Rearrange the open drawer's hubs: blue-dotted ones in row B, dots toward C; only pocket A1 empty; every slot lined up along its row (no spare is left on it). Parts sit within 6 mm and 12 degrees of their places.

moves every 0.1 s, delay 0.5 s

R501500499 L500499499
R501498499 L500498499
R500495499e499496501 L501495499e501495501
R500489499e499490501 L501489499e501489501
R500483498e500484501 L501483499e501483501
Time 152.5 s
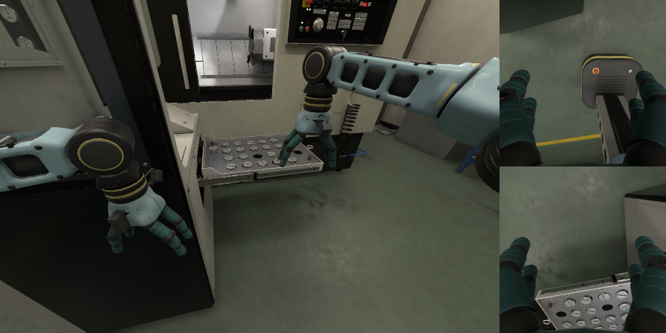C532 R538556350500600500400500503112t519434631i519566631m481566631r481434631e574517284 L449580304500600500600500497112t519566631i519434631m481434631r481566631e387528261 E502532

R501477498e499479501 L500478499e501478501
R501472499e498476501 L500472499e501474501
R501467499e497473501 L500467499e501471500
R500467499e497472501 L501466499e501471501
R500469499e498472501 L501469499e501471501
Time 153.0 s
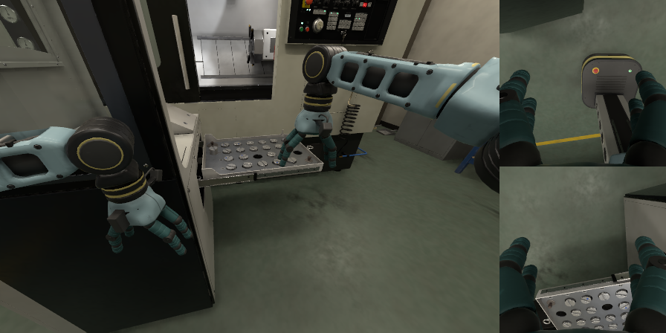C532 R538556350500600500400500503112t519434631i519566631m481566631r481434631e574516284 L449580304500600500600500497112t519566631i519434631m481434631r481566631e387527261 E502532

R500470499e498472501 L501470499e501471501
R501470499e499473501 L500471499e501471501
R501472499e500473501 L500472499e501471501
R501472498e500472501 L500472499e501471501
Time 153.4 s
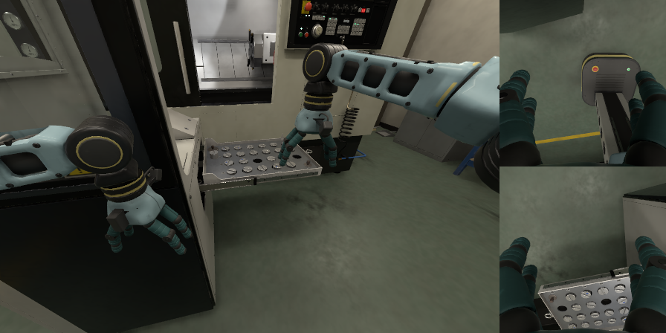C532 R538555350500600500400500503112t519434631i519566631m481566631r481434631e574515284 L449579304500600500600500497112t519566631i519434631m481434631r481566631e387526261 E502532

R501472498e499472501 L501471499e501471501
R501472499e499473501 L501472499e501472501
R501472499e499473501 L501471499e501472501
R500471499e498473501 L501471499e501472501
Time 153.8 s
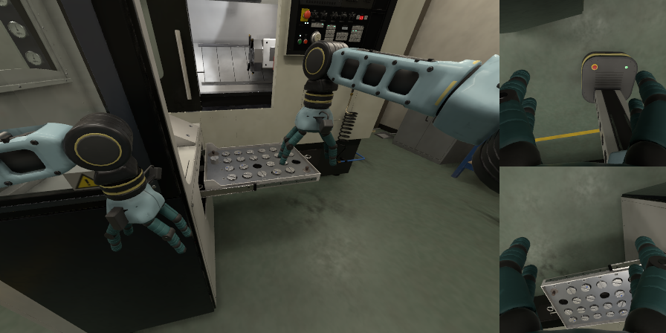C532 R538555350500600500400500503112t519434631i519566631m481566631r481434631e573515284 L449578304500600500600500497112t519566631i519434631m481434631r481566631e387526261 E502532

R500472499e499473501 L500472499e500472501
R500471498e499472501 L500471499e500471501
R501471498e499472501 L500471499e500471501
R501471499e499473501 L501471499e501471501
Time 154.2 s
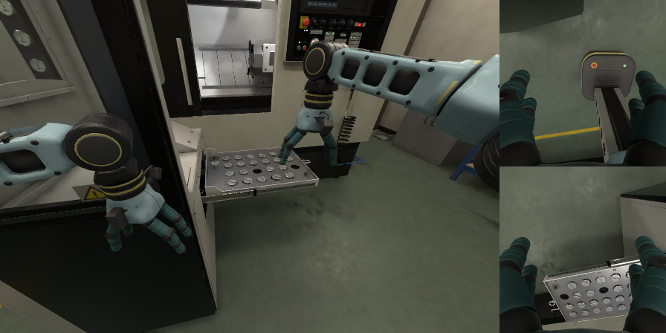C532 R538555350500600500400500503112t519434631i519566631m481566631r481434631e574515284 L449578304500600500600500497112t519566631i519434631m481434631r481566631e387526261 E502532

R501471499e499473501 L501471499e501472501
R501472499e499473501 L501472499e501472501
R501471499e499473501 L501471499e501472501
R500472498e499473501 L500472498e500472501
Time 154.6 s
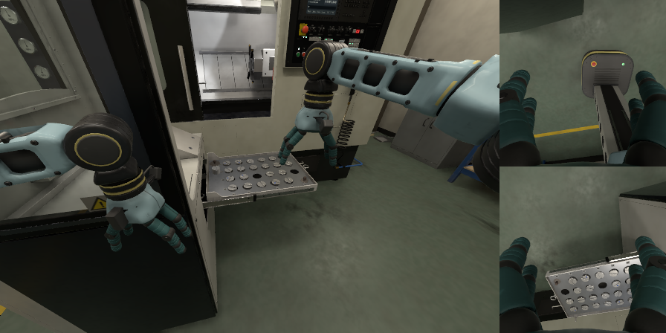C532 R538555350500600500400500503112t519434631i519566631m481566631r481434631e574515284 L449578304500600500600500497112t519566631i519434631m481434631r481566631e387526261 E502532

R500472498e499473501 L500472498e500472501
R501475498e500473501 L500475499e500472501
R501479499e501474501 L501478499e500473501
R501484499e501481501 L501484499e500479501
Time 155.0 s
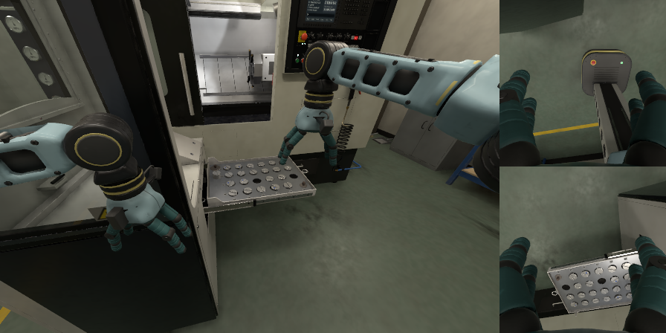C532 R538555350500600500400500503112t519434631i519566631m481566631r481434631e573515284 L449578304500600500600500497112t519566631i519434631m481434631r481566631e387526261 E502532

R501490499 L501490499
hold
hold
hold
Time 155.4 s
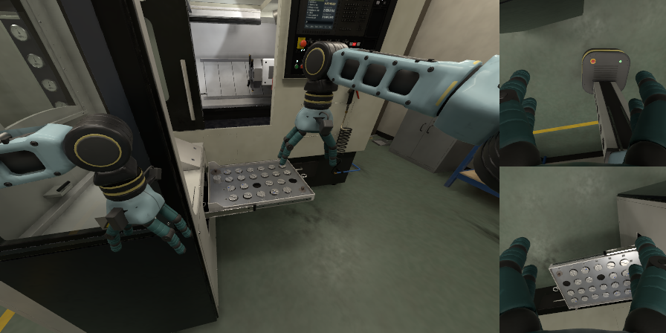C532 R538555350500600500400500503112t519434631i519566631m481566631r481434631e574515284 L449579304500600500600500497112t519566631i519434631m481434631r481566631e387527261 E502532

hold
B500498500
B501490501
B502477502
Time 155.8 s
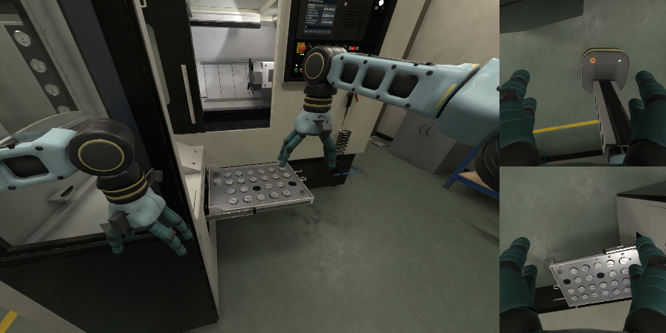C532 R538557350500600500400500503112t519434631i519566631m481566631r481434631e574517284 L449580304500600500600500497112t519566631i519434631m481434631r481566631e387528261 E502532

B503463503
B503452503
B504445503
B504443503
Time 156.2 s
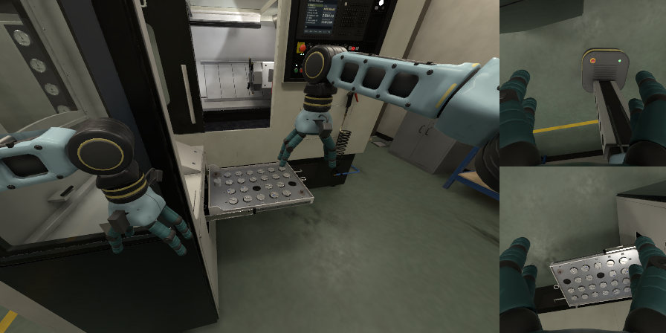C532 R539556350501600500400501503112t519434631i519566631m481566631r481434631e576517284 L450580304501600500600499497112t519566631i519434631m481434631r481566631e388528261 E502532

B504445504
B503452504
B503462503
B502474501
